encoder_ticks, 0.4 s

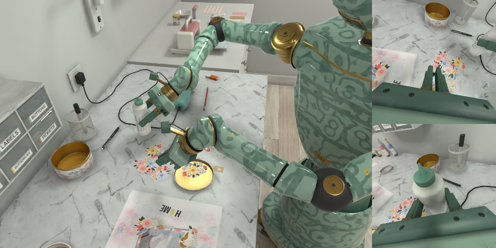R joints 67 82 -68 118 32 -51 88, 604 -419 847, 86 -9 -51, -11 -99 0, 49. L joints 86 -10 -73 65 63 -67 44, 627 -212 840, 47 -53 -71, -75 -66 0, 8. Torso joints 179. Camera 828 335 1458, -36 -67 -64, -86 51 -5
2815,2977,1276,3396,2416,1466,3053,49,3025,1934,1213,2791,2766,1285,2552,8,179

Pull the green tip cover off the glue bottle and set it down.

2788,2959,1277,3337,2373,1442,3121,42,2989,1961,1188,2746,2747,1381,2477,5,179
